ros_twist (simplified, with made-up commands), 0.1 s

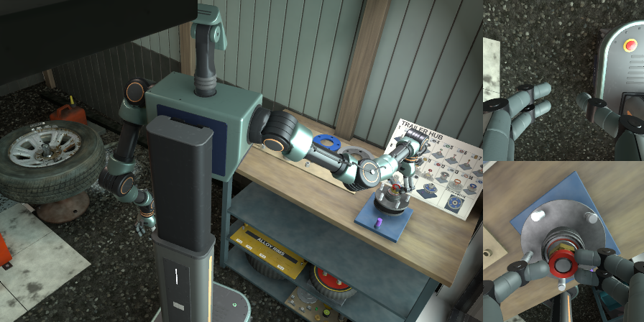R 452 -654 998, 0 0 -100, -70 -71 0, 25, tips 0 -23 129, 12 19 131, -12 19 131. L 104 330 594, -2 12 -99, -8 -99 -12, 30, tips 0 24 145, 12 -23 147, -12 -23 147. Base. Camera -902 -478 2028, 74 27 -62, 38 -92 6

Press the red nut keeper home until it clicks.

right_twist: {linear: {x: 0.003, y: -0.006, z: 0.020}, angular: {x: 0.00, y: 0.00, z: 0.00}}
right_gripper: {position: 0.009}
right_thumb: {thumb_x: 0.000, thumb_y: 0.000, thumb_z: 0.000}
right_index: {index_x: 0.000, index_y: 0.000, index_z: 0.000}
right_middle: {middle_x: 0.000, middle_y: -0.010, middle_z: -0.009}
left_twist: {linear: {x: 0.000, y: 0.000, z: 0.000}, angular: {x: 0.00, y: 0.00, z: 0.00}}
left_gripper: {position: 0.030}
left_thumb: {thumb_x: 0.000, thumb_y: 0.000, thumb_z: 0.000}
left_index: {index_x: 0.000, index_y: 0.000, index_z: 0.000}
left_middle: {middle_x: 0.000, middle_y: 0.000, middle_z: 0.000}
cmd_vel: {linear: {x: 0.000, y: 0.000}, angular: {z: 0.00}}
